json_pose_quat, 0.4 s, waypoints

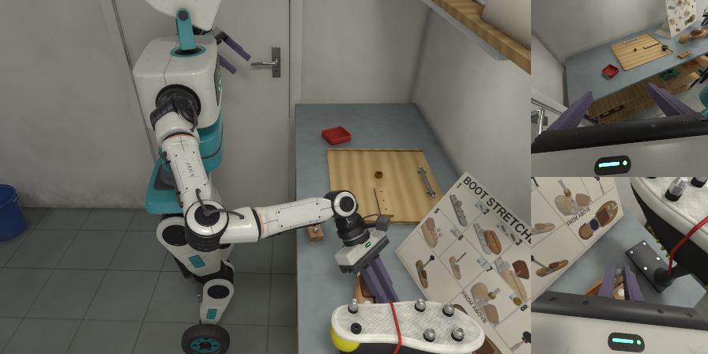R 533 -573 85, 41 -49 -77, -76 -65 0, 17. L 204 377 321, 74 -32 -59, -41 -91 -2, 128. Base. Camera 248 -1067 843, 2 80 -60, 100 -5 -4
{"right": {"position": [0.533, -0.573, 0.085], "rotation": [0.143, 0.853, -0.396, 0.308], "gripper": 0.017}, "left": {"position": [0.204, 0.377, 0.321], "rotation": [0.085, 0.873, -0.189, 0.442], "gripper": 0.128}, "base": [0.000, 0.000, 0.000]}

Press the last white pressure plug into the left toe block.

{"right": {"position": [0.526, -0.586, 0.074], "rotation": [0.150, 0.846, -0.411, 0.306], "gripper": 0.000}}
